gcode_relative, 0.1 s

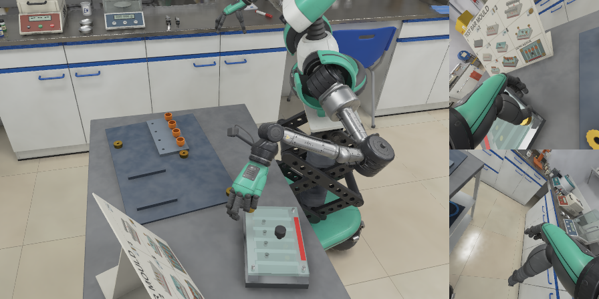R 391 -308 206, 0 0 -100, 100 0 0, 96, tips 15 -12 123, 21 106 124, 4 106 125, -13 107 122, -28 104 102. L 353 635 76, 4 8 -100, -48 -87 -9, 29, tips 17 -30 122, 24 -74 125, 6 -74 126, -10 -40 66, -22 -39 60. Base. Camera 397 1369 844, 0 -79 -61, -100 -2 3

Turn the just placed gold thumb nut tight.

T2 G91 G1 X-6.9 Y1.8 Z-0.1 A0.0 B0.0 C0.0 S40.5
T2 M100 (thumb) 0.4 2.6 0.0
